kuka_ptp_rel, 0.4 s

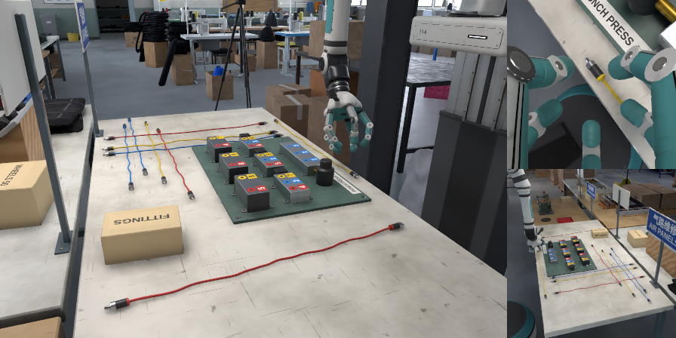R joints 25 55 124 74 40 1, 411 8 78, 11 63 -77, -13 -75 -64, 56, tips 0 -36 147, 34 -11 147, 21 29 147, -21 29 147, -34 -11 147. Torso joints 859. Base. Camera 1000 887 437, -31 -87 -39, -94 33 0

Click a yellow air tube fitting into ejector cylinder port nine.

PTP_REL {A1 -1.78, A2 2.13, A3 -2.35, A4 -2.02, A5 0.05, A6 0.43}
GRIP(48.9)
SET_thumb({thumb_x 0.0, thumb_y 5.1, thumb_z -0.2})
SET_index({index_x -4.2, index_y 1.3, index_z 0.6})
SET_middle({middle_x -3.2, middle_y -4.2, middle_z 0.8})
SET_ring({ring_x 3.0, ring_y -3.8, ring_z -0.1})
SET_little({little_x 4.2, little_y 1.3, little_z 0.6})
